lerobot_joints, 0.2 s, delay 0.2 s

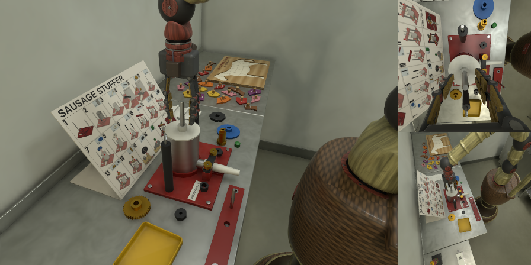R joints -17 7 28 93 0 53 -89, 548 162 212, -2 0 -100, -96 -27 2, 59. Torso joints 261. Camera 185 618 560, 45 -68 -58, -83 -56 2
{"j1.pos": -17.2, "j2.pos": 6.7, "j3.pos": 28.4, "j4.pos": 92.6, "j5.pos": 0.3, "j6.pos": 52.9, "j7.pos": -88.8, "grip.pos": 44, "t1.pos": 260.9}

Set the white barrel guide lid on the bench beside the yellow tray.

{"j1.pos": -17.2, "j2.pos": 7.8, "j3.pos": 30.4, "j4.pos": 93.5, "j5.pos": 0.2, "j6.pos": 48.6, "j7.pos": -88.7, "grip.pos": 44, "t1.pos": 261.0}
